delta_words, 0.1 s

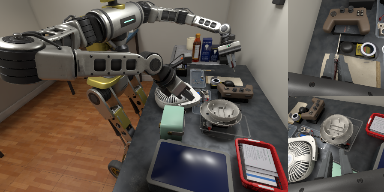R 131 334 466, 63 74 22, 33 0 -95, 17. L 465 409 830, 10 76 -64, -91 33 26, 9. Base. Camera 1271, -5 57 82, 100 8 0

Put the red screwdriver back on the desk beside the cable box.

R right 0 L right 27 down 14 away 37 tipnear 1 ccw 13 tipleft 6 close 8 B500500500
